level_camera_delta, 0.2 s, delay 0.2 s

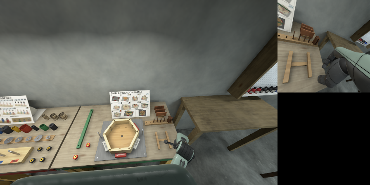R 289 779 267, -2 100 0, 56 1 83, 16, tips 19 32 149, 20 81 151, 8 53 89, -13 48 79. Base. Head 86 42. Camera 902, 0 67 74, 100 0 0

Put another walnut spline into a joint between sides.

R471501556498483501501t500500500i500500500m500500500r500500500 B500500500 E500500
